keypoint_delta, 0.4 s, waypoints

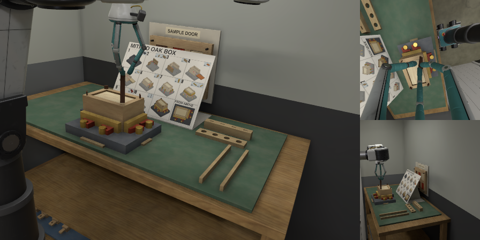R -159 208 858, 0 100 2, -96 0 -29, 7, tips 0 -17 200, 6 3 200, -6 3 200. Base. Camera 456, 3 39 92, 100 -8 0

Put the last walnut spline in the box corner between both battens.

R498509498493499501507499505t500500500i491499497m509499497 B500499500
